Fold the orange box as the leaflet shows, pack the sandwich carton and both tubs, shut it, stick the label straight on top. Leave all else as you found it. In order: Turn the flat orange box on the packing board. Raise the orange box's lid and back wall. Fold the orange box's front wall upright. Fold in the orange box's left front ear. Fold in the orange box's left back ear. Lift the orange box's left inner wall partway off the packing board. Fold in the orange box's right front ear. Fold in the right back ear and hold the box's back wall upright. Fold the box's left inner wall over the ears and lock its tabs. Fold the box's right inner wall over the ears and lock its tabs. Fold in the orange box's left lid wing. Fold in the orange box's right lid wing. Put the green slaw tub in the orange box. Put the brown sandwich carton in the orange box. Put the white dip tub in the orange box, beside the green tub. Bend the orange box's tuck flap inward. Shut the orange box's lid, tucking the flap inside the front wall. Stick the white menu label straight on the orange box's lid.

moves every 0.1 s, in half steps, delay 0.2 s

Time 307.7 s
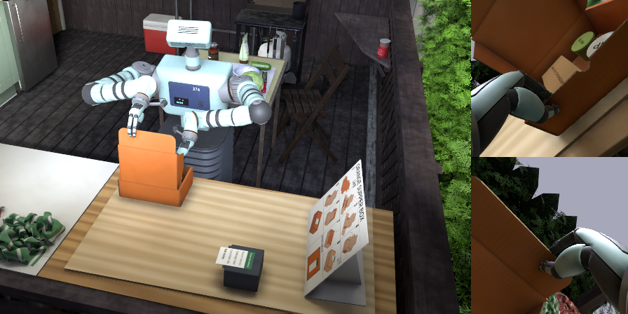C534 R419736641488587451480450416000t513535604i518545605m504545606e366735715 L457792668495598480523521595000t513465603i517456605m506455605e533730681

hold
R501494506 L498494504
Lm497512492
L500494504
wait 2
R503498512484500503500 Lt505469481m500511494
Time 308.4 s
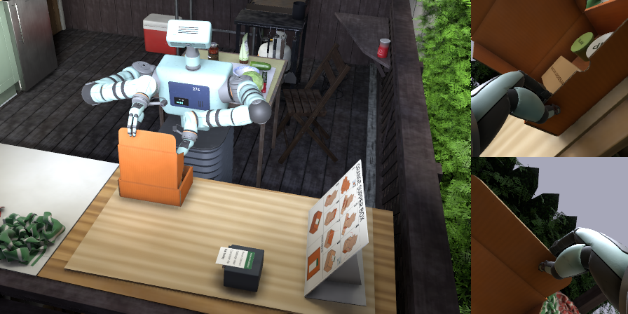C534 R419736641488587451480450416000t513535604i518545605m504545606e366735715 L457792668495598480523521595000t513465603i517456605m504455604e533730681

R504500520470500507500
R504502524467500509500
R504502524465500509500
R506502522464500507500
R506504522464500507500e489524507
